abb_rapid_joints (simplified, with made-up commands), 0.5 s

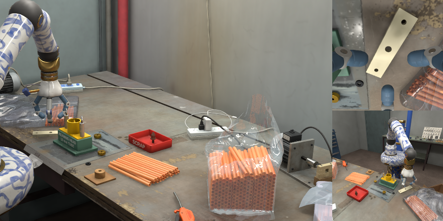R joints -27 49 21 80 -19 55 -5, 475 355 61, -1 -1 -100, 54 84 -1, 53, tips 0 -35 136, 30 18 136, -30 17 136. Torso joints 480. Base. Camera -387 -1312 718, 61 72 -32, 77 -64 2
MoveAbsJ [-27.4,49.1,20.9,80.5,-19.1,54.8,-4.6], v10, fine, tool0;
g_MoveTo 53.3;
Set_thumb [0.0,-34.5,136.4];
Set_index [30.2,17.6,135.9];
Set_middle [-29.8,17.3,136.1];
Set_torso [480.3];
Set_base [0.0,0.0,0.0];

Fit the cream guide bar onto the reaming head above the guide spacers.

MoveAbsJ [-28.3,52.4,20.4,80.2,-20.7,51.4,-5.9], v80, fine, tool0;
g_MoveTo 53.9;
Set_thumb [0.0,-35.1,136.3];
Set_index [30.4,17.4,135.8];
Set_middle [-30.3,16.9,136.1];
